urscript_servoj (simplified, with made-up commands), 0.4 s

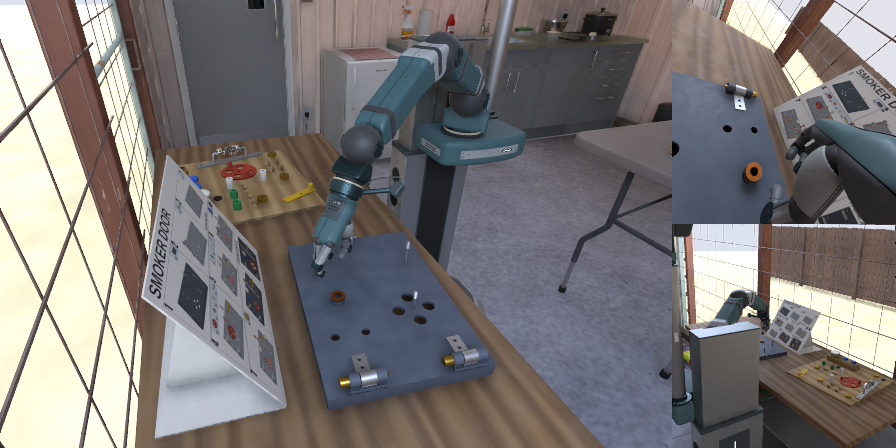R joints 53 56 59 29 0, 528 -591 96, 0 0 -100, 61 -79 0, 25, tips 16 19 107, 16 74 108, 6 44 74. Torso joints 631. Base. Camera 1108 -793 581, -80 28 -53, 33 94 1
servoj([0.9212, 0.9691, 1.0239, 0.5005, -0.0031])
rq_move(190)
set_thumb([0.016, 0.019, 0.107])
set_index([0.016, 0.074, 0.108])
set_middle([0.006, 0.044, 0.074])
set_torso([0.631])
set_base([0.000, 0.000, 0.0000])

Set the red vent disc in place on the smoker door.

servoj([1.0347, 0.8057, 1.2807, 0.4123, -0.0060])
